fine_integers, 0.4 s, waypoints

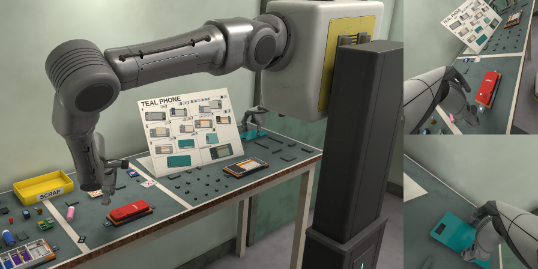R 626 -438 27, 2 1 -100, 100 -4 2, 63, tips 12 11 134, 26 90 136, 7 90 135, -11 43 72. L 396 444 96, -1 0 -100, -77 64 1, 20, tips 15 -25 122, 17 -76 124, 7 -47 80, -11 -43 71. Base. Camera -518 901 697, 69 -62 -37, -66 -75 2
62625,-43771,2721,22589,21718,260,6283,1206,1081,13405,2558,8961,13575,663,9007,13543,-1052,4334,7156,39598,44350,9632,13327,-28387,-57,2038,1550,-2489,12183,1748,-7614,12353,663,-4680,8027,-1103,-4345,7139,0,0,0

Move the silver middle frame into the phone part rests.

62633,-43764,6392,22596,21716,256,6202,1212,1212,13388,2601,8962,13571,659,9045,13551,-1050,4335,7167,39573,44347,9646,13328,-28387,-56,2042,1567,-2495,12184,1750,-7620,12349,678,-4682,7989,-1103,-4347,7197,5,-1,-2
